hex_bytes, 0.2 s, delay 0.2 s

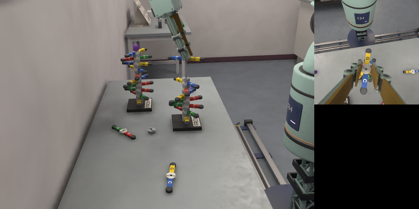R 99 325 1204, 35 93 -11, -31 0 -95, 31. Camera 645, -2 41 91, 100 4 0

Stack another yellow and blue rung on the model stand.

78D800924800800800E2C
